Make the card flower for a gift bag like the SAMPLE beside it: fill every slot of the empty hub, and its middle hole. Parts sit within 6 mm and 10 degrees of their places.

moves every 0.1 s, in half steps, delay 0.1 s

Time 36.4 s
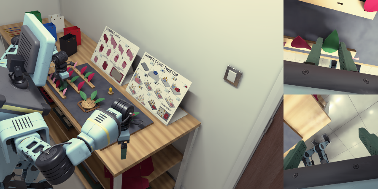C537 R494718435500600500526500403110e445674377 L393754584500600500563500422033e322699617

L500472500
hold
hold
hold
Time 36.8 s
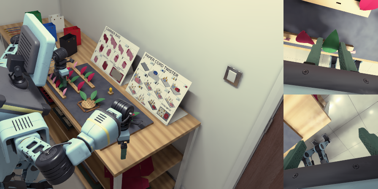C537 R494718435500600500526500403110e445674377 L393749584500600500563500422033e322698617

L506482495500486500500e506486498
L511468486500470500500e516474495
L521468475500442500500e528468493
L531480465500418500500
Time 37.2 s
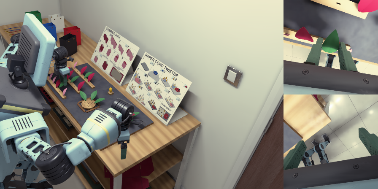C537 R494718435500600500526500403110e445674377 L394746583500600500571500429033e324695616

L536492458500404500500
L537498457499400498500e553474485
L537500454500396497500e551472484
L537498454502394499500e556472480
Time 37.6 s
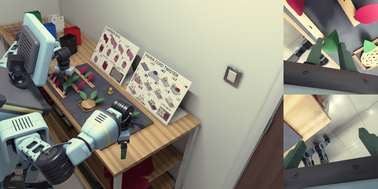C537 R494718435500600500526500403110e445674377 L401743575500600501599500488033e334689614

L537500454500392500500e556474477
L539500456500392500500e555470473
L539500453500392500500e556472470
L540500451500390500500e555468466
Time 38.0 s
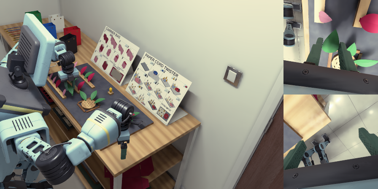C537 R494718435500600500526500403110e445674377 L409743565499600502579500562033e346683609

L537512454500392500500e552474465
L536524458500398500500e550484467
L528532464500418500500e541494474
L519530476500446500500
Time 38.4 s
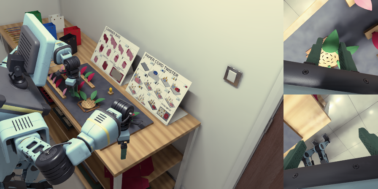C537 R494718435500600500526500403110e445674377 L417746555497600501512499599033e358678602

L510520490500472500500
L503508497
L500500500499498498500
hold
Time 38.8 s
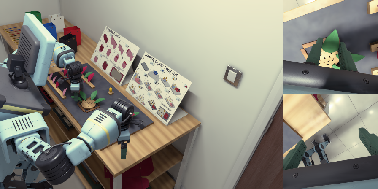C537 R494718435500600500526500403110e445674377 L420750552497600501486499599033e362678599

L500500500500500500500
hold
L502504499
L506510498
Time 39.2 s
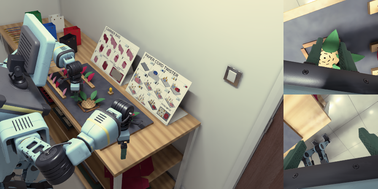C537 R494718435500600500526500403110e445674377 L420750552497600500486499599033e362678599

L507512499
L504510499
L502508499
L499508498
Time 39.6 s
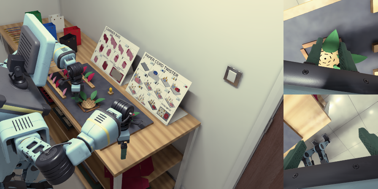C537 R494718435500600500526500403110e445674377 L421752552497600500486499599033e363679599

L497508500
L498506501
L500506500
L500506500
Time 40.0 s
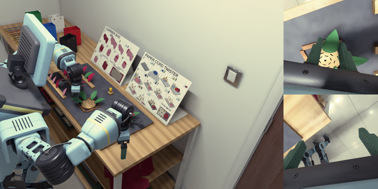C537 R494718435500600500526500403110e445674377 L421754551497600500486499599033e364680599

L500504500
hold
hold
L500502500
L500506500
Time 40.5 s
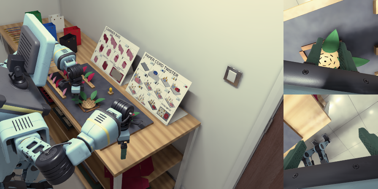C537 R494718435500600500526500403110e445674377 L421754551497600500486499599033e364680599

L500506500
L500504500500500500507
hold
hold
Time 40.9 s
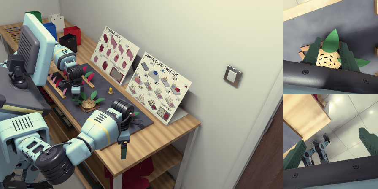C537 R494718435500600500526500403110e445674377 L421755551497600500486499599040e364681599

hold
L500496500
L500480500
L500464503500502500500
L498458510500514500500
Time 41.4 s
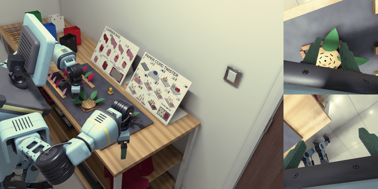C537 R494718435500600500526500403110e445674377 L421753552497600500486499599040e364680599

L493464523500530500500
L488480546500556500500e465504523
L483494565500582497500e454522535
L480500576500594497500e451558548
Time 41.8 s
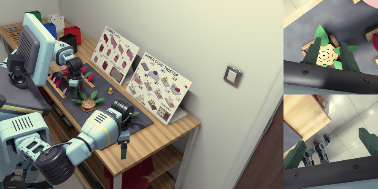C537 R494718435500600500526500403110e445674377 L419746559498600501517499599040e359679602

L479502579500596500500e450564546
L481500578500596500500e450542533
L481500575500596500500e451528525
L480500573502594499500e454524520
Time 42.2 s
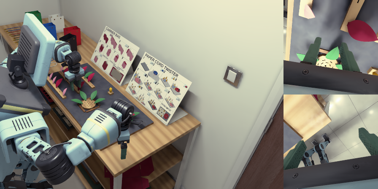C537 R494718435500600500526500403110e445674377 L415747575500600501577500564040e348689611

L480502573500594500500e454520517
L480500573500594500500e457520514
L481498572500594500500e460518512
L481500572500594500500e464514509
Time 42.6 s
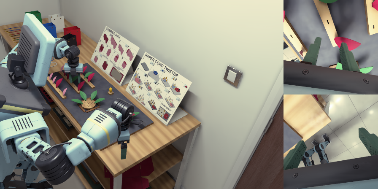C537 R494718435500600500526500403110e445674377 L410747591501600500600499500040e337694615

L480504573501594502500
L481510572501592502500
L484516562500580500500
L488518546500558500500
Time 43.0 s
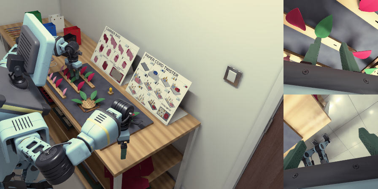C537 R494718435500600500526500403110e445674377 L406748606500600500578500438040e330698616

L492516525501534502500
L498508510503514500500
L500502503502504499500
hold
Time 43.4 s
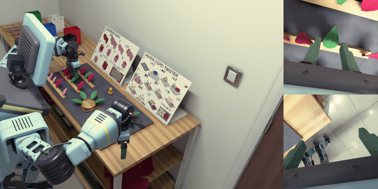C537 R494718435500600500526500403110e445674377 L405751611500600500563500422040e328701617

hold
L502508499
L502518499
L502522499
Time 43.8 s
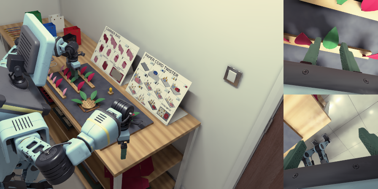C537 R494718435500600500526500403110e445674377 L405752611500600500563500422040e327701617

L500518500500500500496
L500514500
L500510500
hold
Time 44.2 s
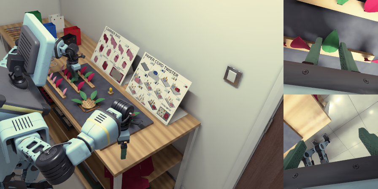C537 R494718435500600500526500403110e445674377 L405755611500600500563500422036e327703617

hold
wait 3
L500500500500500500497
L500500500500500500497
hold
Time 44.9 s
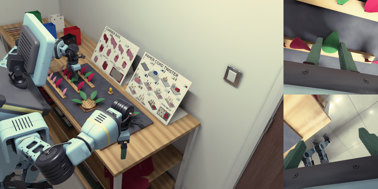C537 R494718435500600500526500403110e445674377 L405756611500600500563500422034e327703617

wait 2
L500498500
L500494500e500492500
L500486500e500488497
L500478500
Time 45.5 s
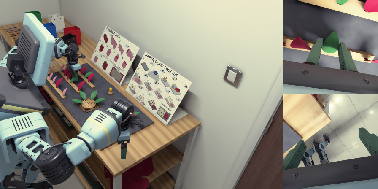C537 R494717435500600500526500403110e445674377 L405755611500600500563500422033e327702617

L500468500
L500470500
L500484500
hold
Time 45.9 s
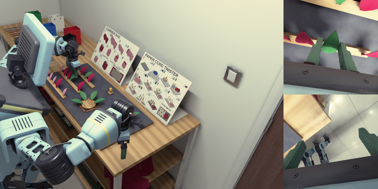C537 R494718435500600500526500403110e445674377 L405749611500600500563500422033e327700617

hold
hold
L502482490500488500500
L508464478500470500500
L514460457500442500500
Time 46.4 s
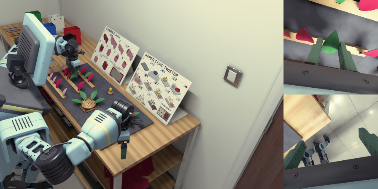C537 R494718436500600500526500403110e445674377 L405746610500600500568500426033e328699617

L520470442497418500500e526470491
L524484434499408498500e530466489
L524494434500406500500e530470489
L524500434500404500500e535480489
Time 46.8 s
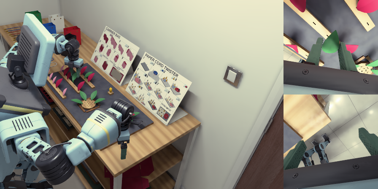C537 R494718435500600500526500403110e445674377 L410741598501600500597500477033e333693615

L524500434499402498500e534478488
L524500434499402498500
L524500434500402500500
L524500431500402500500
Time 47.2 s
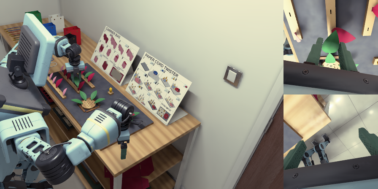C537 R494718435500600500526500403110e445674377 L415741584500600501589499546033e341688612

L522500433500402500500e545474476
L524500434499400498500e544468472
L524500431499400498500e546468468
L524500431500398500500e548468464
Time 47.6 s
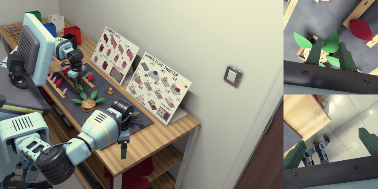C537 R494718435500600500526500403110e445674377 L420741569500600502535499594033e351683607

L524500429500396500500e550470460
L526498427500394500500e549468455
L526500424498392501500e549468450
L526502424498390501500e547468446
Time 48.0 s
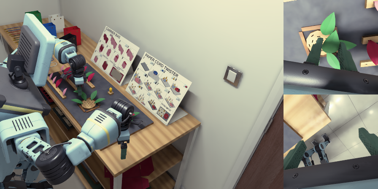C537 R494718435500600500526500403110e445674377 L425741553498600501460498592033e362676598

L524514431500398500500e547486454
L520532442500414500500e547522475
L516544459498438501500e540536488
L508538478498466501500
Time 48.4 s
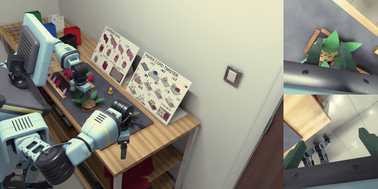C537 R494718435500600500526500403110e445674377 L430746540497600500411497546033e372674589

L504524492
L500512497499498498500
hold
hold
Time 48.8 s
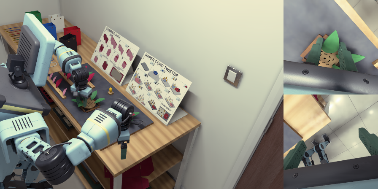C537 R494718435500600500526500403110e445674377 L431750538497600499407498537033e376678588

hold
L501504502
L504510505
L504512505
L501508502
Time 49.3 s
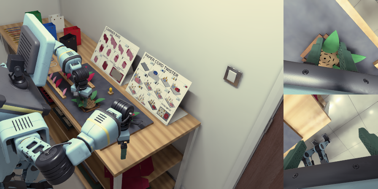C537 R494718435500600500526500403110e445674377 L431751538497600499407498537033e376678589

L500506500
L499506498
L499506498
L500506500
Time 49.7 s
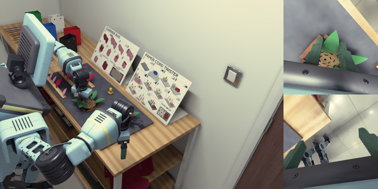C537 R494718435500600500526500403110e445674377 L431753538497600499407498537033e376679589

L500506500
L500506500
L500504500
hold
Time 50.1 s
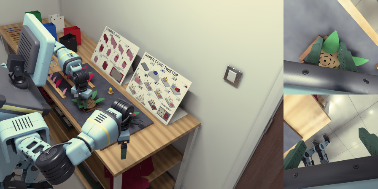C537 R494718435500600500526500403110e445674377 L431754538497600499407498537033e376679589

hold
L500504500
L500506500
L500506500
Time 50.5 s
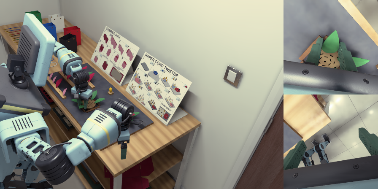C537 R494718435500600500526500403110e445674377 L431755538497600499407498537033e376680589

L500504500502500499507
hold
L500500500500498500500
hold
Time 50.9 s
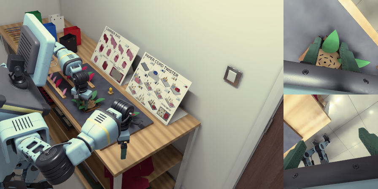C537 R494718435500600500526500403110e445674377 L431756538498600499407498537040e377680589

L500498500
L500480500
L500460503500504500500
L499450511500514500500
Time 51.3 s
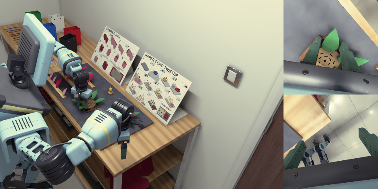C537 R494718435500600500526500403110e445674377 L431753538497600499407498536040e376679589

L497450525500530500500
L496468549498558501500
L494488569497582503500
L493500580497594503500
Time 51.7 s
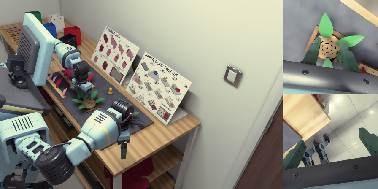C537 R494718435500600500526500403110e445674377 L431744546497600499423498564040e372678592

L493500583500598503500
L493502583501598502500
L493500583500598503500
L493500583500598503500
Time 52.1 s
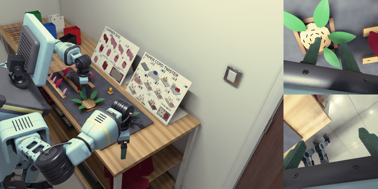C537 R494718435500600500526500403110e445674377 L429745564495600501483498599040e365685601

L493500583500598503500
L493502583503598503500e474512519
L496500583503598503500e473510517
L495498582503598503500e474510516
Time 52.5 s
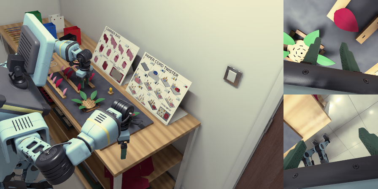C537 R494718435500600500526500403110e445674377 L428745582494600505553499585040e359690606

L495500582504598502500e470510517
L496500581504596502500
L496500581504594502500
L498500579503594500500
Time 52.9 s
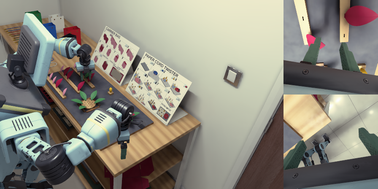C537 R494718435500600500526500403110e445674377 L427745599498600509595499530040e353692610

L496500578503594500500
L496500578506594501500
L496498578504594499500
L497508569504586499500
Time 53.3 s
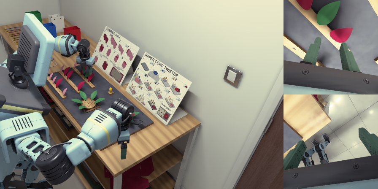C537 R494718435500600500526500403110e445674377 L426744616505599511593500462040e346696613

L498522561504574499500
L499526542504554499500
L498526523502528499500
L501518507500512500500
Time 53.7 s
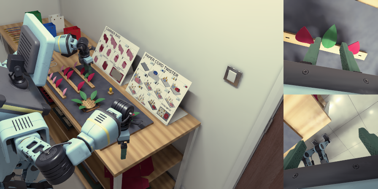C537 R494718435500600500526500403110e445674377 L425749628510599509565500424040e343700614

hold
hold
hold
L500508500
L500518500
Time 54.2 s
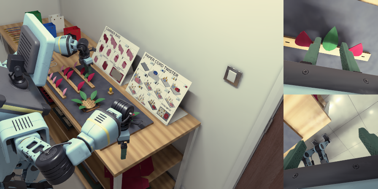C537 R494718435500600500526500403110e445674377 L425750628510599508563500422040e343701615

L500522500
L500518500502500499496
L500514500
L500510500
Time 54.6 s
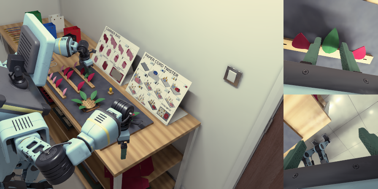C537 R494718435500600500526500403110e445674377 L425754628511599509563500422039e342703615

hold
hold
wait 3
L500500500500500500497
hold
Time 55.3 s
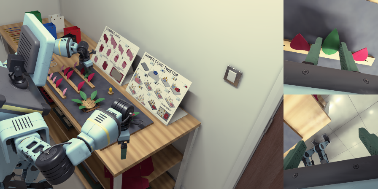C537 R494718435500600500526500403110e445674377 L425756628511599509563500422036e342703615

hold
hold
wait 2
L500494500
L500486500
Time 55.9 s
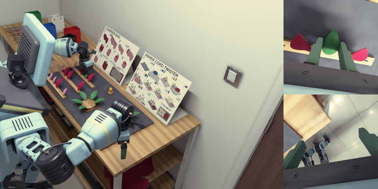C537 R494718435500600500526500403110e445674377 L425756628511599509563500422033e342703615

L500476500
L500468500
L500472500
hold
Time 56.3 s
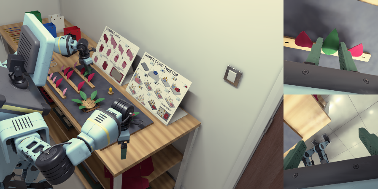C537 R494718435500600500526500403110e445674377 L425750628511599509563500422033e342702615

L500498500
L500500500
hold
L501490494500492500500
L503472487500480500500
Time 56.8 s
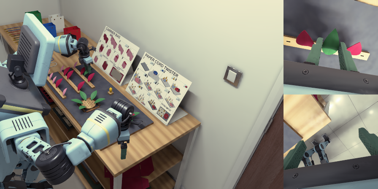C537 R494718435500600500526500403110e445674377 L425749628511599509563500423033e343701615

L507462474499458498500
L510464456499430498500e524468488
L511476444500410500500
L513490440498402501500
